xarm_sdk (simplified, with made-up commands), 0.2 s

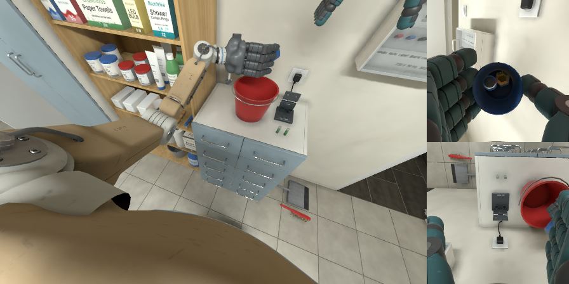R 668 -148 495, 1 0 -100, -1 100 0, 156, tips 0 -96 181, 43 93 184, 14 93 184, -14 93 184, -43 93 184. L 767 64 317, 53 -84 -10, 83 54 -14, 56, tips 0 43 180, 43 -39 183, 14 -39 183, -14 -39 183, -43 -39 183. Camera 91 29 599, 54 21 -82, 37 -93 0
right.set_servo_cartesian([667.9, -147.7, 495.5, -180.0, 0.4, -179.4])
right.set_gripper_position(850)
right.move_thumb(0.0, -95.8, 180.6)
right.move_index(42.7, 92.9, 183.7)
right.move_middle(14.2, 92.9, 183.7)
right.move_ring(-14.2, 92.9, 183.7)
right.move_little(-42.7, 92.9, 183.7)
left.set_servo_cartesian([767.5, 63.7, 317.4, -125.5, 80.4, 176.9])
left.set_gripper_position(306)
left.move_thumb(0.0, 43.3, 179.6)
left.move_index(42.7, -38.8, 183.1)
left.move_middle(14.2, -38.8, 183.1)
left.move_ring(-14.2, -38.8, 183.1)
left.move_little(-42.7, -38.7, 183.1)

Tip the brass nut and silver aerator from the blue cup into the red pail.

right.set_servo_cartesian([664.2, -150.7, 486.9, -180.0, -1.1, -179.9])
left.set_servo_cartesian([768.8, 63.4, 320.1, -83.4, 80.8, 219.8])
left.set_gripper_position(225)
left.move_thumb(0.0, 32.8, 177.6)
left.move_index(42.7, -34.3, 182.3)
left.move_middle(14.2, -33.1, 182.2)
left.move_ring(-14.2, -33.1, 182.2)
left.move_little(-42.7, -34.3, 182.3)
